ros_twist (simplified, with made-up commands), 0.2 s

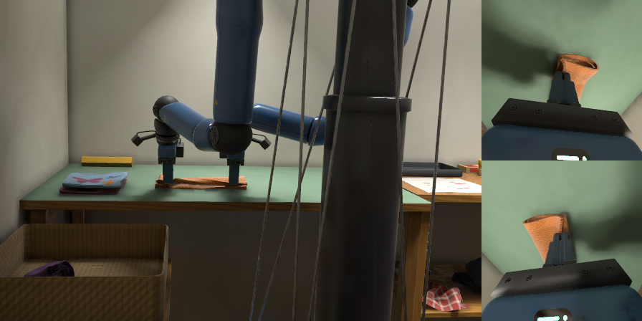R 408 79 814, 32 -11 -94, -89 30 -34, 3. L 470 265 814, 32 -11 -94, 89 -30 34, 3. Base. Camera -1026 661 1102, 91 -38 -15, -38 -92 3

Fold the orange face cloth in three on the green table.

right_twist: {linear: {x: 0.000, y: 0.000, z: 0.000}, angular: {x: 0.00, y: 0.00, z: 0.00}}
right_gripper: {position: 0.026}
left_twist: {linear: {x: 0.000, y: 0.000, z: 0.000}, angular: {x: 0.00, y: 0.00, z: 0.00}}
left_gripper: {position: 0.025}
cmd_vel: {linear: {x: 0.000, y: 0.000}, angular: {z: 0.00}}
